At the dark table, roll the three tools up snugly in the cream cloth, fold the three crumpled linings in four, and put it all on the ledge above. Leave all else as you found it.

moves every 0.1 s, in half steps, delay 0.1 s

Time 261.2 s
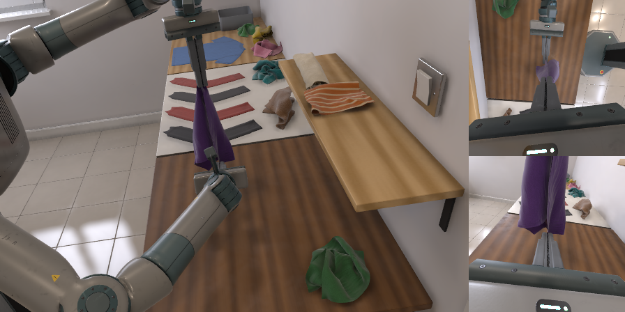C533 R473658471492537592600500509001e427631340 L469598476502600491405500470002e423554551

hold
hold
hold
hold
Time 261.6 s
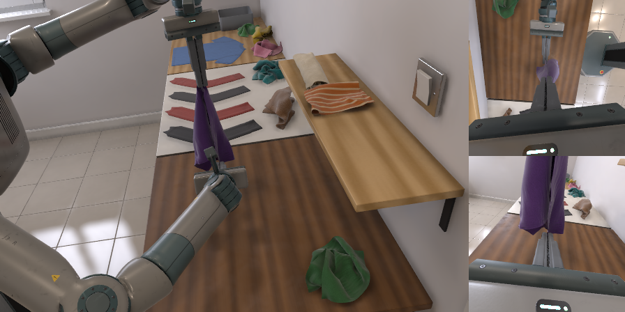C533 R473658471492537592600500509001e427631340 L469598476502600491405500470002e423554551

R496496496498500500500 L496498502500506500500
R497492492496500500500 L494500503500510500500
R497488484492500499500 L493502505500518500500
R496486476490500499500 L491504507500524498500
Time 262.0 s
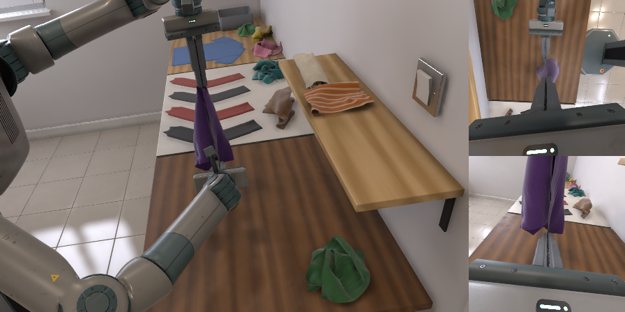C533 R473658470492539592600500509001e427630340 L469598477502600491404499473002e423554551

R495482469486500499500 L491506509500530498500
R493480463484500499500 L489508511500536500500
R493476461482500498500 L489510511500540500500
R494474459480500498500 L489510511500542500500e497510508
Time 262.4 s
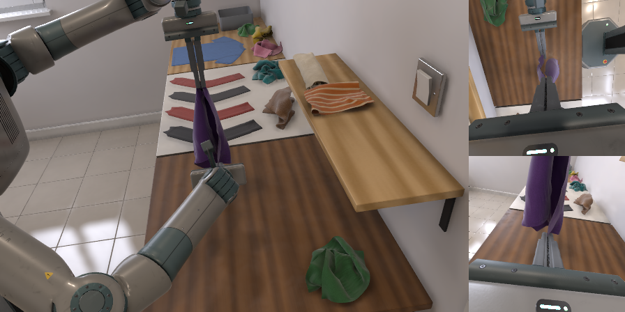C533 R472655465492546589600500509001e429625336 L468599478501600491400500490002e423556552

R491474461480500498500 L489510511500542500500e493496509
R493472461480500498500 L489510511500542500500e491486509
R491474463480500498500 L489510511500542500500e493490507
R493472463480500498500 L489510511500542500500
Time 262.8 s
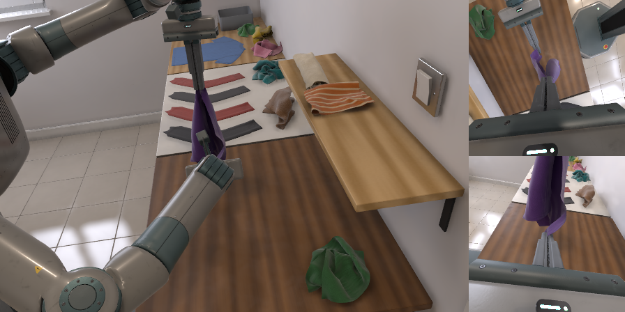C533 R471651459493555583600500509001e431616331 L466601480499600491401500514002e422556554

R493474463480500498500 L489512511500542500500
R493472465480500498500 L491512509500542500500
R493472467480500498500 L491512509500542500500
R491472467480500500500 L489512507500542500500
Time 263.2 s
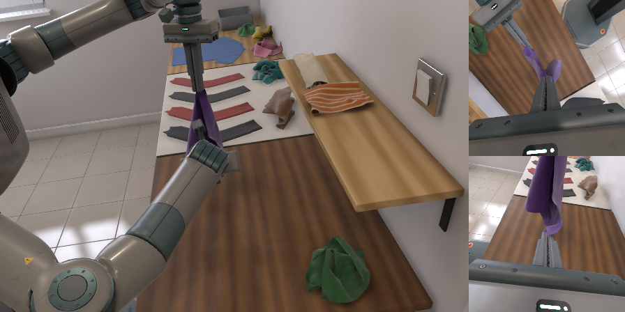C533 R471647453494564577600500508001e433608327 L465603482497600492407500538002e421557555

R491472469482500500500 L489512507500542498500
R491470469482500498500 L489512507500542500500
R491470469480498498500 L489514507500542500500
R491470471480498498500 L490514505500542500500e500496498
